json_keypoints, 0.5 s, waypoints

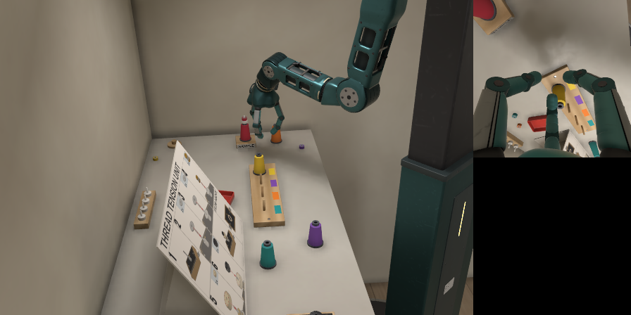R 471 35 123, 0 0 -100, -99 14 0, 38, tips 0 -27 152, 24 14 153, -24 14 153. Base. Camera -592 1023 822, 68 -55 -48, -66 -75 -6
{"arm": {"points": [470.8, 34.6, 243.0, 499.4, 30.8, 123.0, 442.5, 39.0, 123.0], "thumb": [0.0, -26.8, 152.0], "index": [23.7, 13.7, 152.8], "middle": [-23.5, 13.6, 152.7]}, "base": [0.0, 0.0, 0.000]}

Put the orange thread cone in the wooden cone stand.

{"arm": {"points": [561.3, -106.4, 204.6, 587.3, -119.0, 84.6, 535.7, -93.3, 84.6], "thumb": [0.0, -26.8, 151.9], "index": [23.8, 13.2, 152.9], "middle": [-24.0, 13.3, 152.8]}}
